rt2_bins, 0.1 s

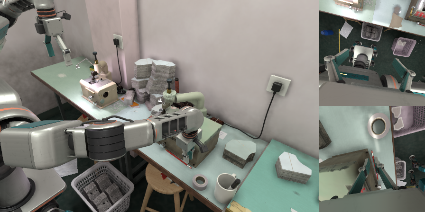R 634 -635 63, 16 5 -99, -99 4 -16, 16. L 411 -80 443, 0 0 -100, 0 -100 0, 144. Camera 65 -974 796, 61 55 -57, 67 -74 0

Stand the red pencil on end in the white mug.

0 128 130 127 130 128 128 226 128 128 128 128 128 128 0
